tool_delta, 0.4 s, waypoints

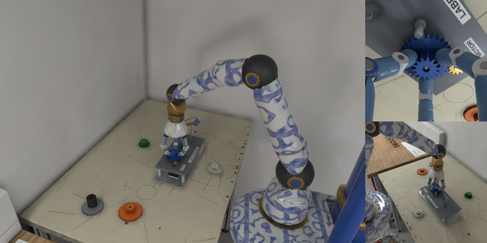R -5 693 909, -1 100 1, -8 1 -100, 26, tips 0 -20 146, 18 10 146, -19 10 146. Base. Camera 785, 2 52 85, 100 -4 0

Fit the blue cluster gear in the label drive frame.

R500500508500500500485t500509496i491494496m510492495
